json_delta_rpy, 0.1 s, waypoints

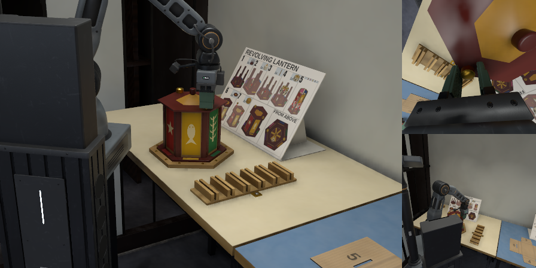R 174 -339 995, 1 0 -100, 100 4 1, 31. Base. Camera -1200 -533 1449, 92 14 -37, 16 -99 2

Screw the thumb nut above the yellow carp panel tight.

{"arm": {"position": {"x": -2.3, "y": 0.9, "z": -0.9}, "rotation": {"roll": 0.0, "pitch": 0.0, "yaw": -3.6}, "grip": 0.26}, "base": {"forward": -1.4, "left": 0.0, "turn_left": 0.0}}
